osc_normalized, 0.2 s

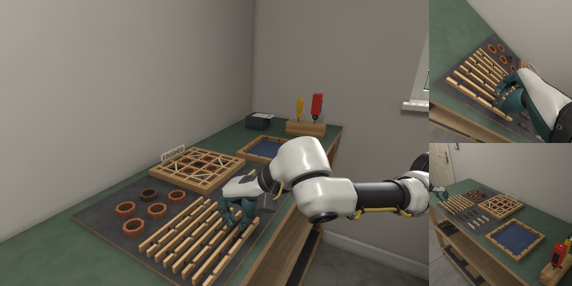R 651 -173 98, 3 -15 -99, 76 -64 12, 10, tips 15 34 125, 24 59 125, 6 59 126, -10 40 66, -21 39 60. Base. Camera 746 279 469, -10 -93 -36, -99 12 -2

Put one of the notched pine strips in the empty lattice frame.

[-0.001, -0.013, -0.082, 0.000, 0.000, 0.000, 0.79, 0.000, 0.000, 0.000, 0.000, 0.000, 0.000, 0.000, 0.000, 0.000, 0.000, 0.000, 0.000, 0.000, 0.000, 0.000, 0.000, 0.000, 0.000]
